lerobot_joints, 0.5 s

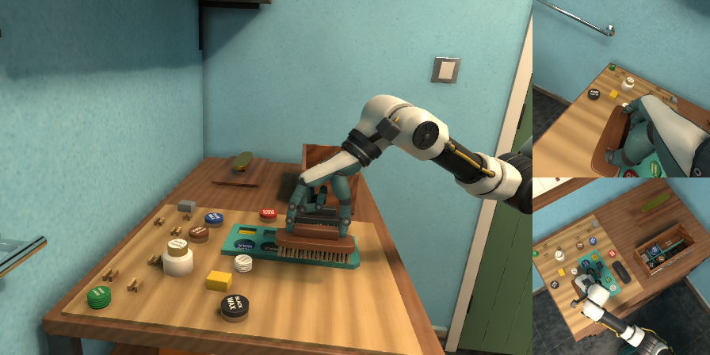R joints 31 7 87 1 -78 32, 609 -284 117, 12 23 -97, 88 -47 0, 50, tips 15 4 125, 15 93 126, 6 44 67, -10 40 59, -21 39 54. Torso joints 385. Base. Camera 904 206 395, -35 -88 -32, -93 36 5
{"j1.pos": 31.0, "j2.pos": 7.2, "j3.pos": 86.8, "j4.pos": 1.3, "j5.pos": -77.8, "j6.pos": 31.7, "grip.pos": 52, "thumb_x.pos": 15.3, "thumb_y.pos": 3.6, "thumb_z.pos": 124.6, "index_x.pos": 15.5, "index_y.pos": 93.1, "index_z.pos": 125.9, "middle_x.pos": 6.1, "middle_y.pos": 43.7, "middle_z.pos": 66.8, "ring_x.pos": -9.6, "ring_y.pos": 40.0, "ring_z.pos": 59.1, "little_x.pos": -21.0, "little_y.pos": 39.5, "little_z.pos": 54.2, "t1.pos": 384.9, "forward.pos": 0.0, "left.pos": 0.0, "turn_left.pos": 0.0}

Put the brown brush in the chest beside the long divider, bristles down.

{"j1.pos": 32.9, "j2.pos": 14.0, "j3.pos": 96.9, "j4.pos": 2.5, "j5.pos": -90.9, "j6.pos": 39.7, "grip.pos": 37, "thumb_x.pos": 16.2, "thumb_y.pos": 20.3, "thumb_z.pos": 124.3, "index_x.pos": 16.2, "index_y.pos": 75.3, "index_z.pos": 126.7, "middle_x.pos": 6.1, "middle_y.pos": 44.8, "middle_z.pos": 62.4, "ring_x.pos": -10.5, "ring_y.pos": 41.8, "ring_z.pos": 56.1, "little_x.pos": -21.1, "little_y.pos": 40.8, "little_z.pos": 51.7, "t1.pos": 384.9, "forward.pos": -0.1, "left.pos": 0.1, "turn_left.pos": 0.0}
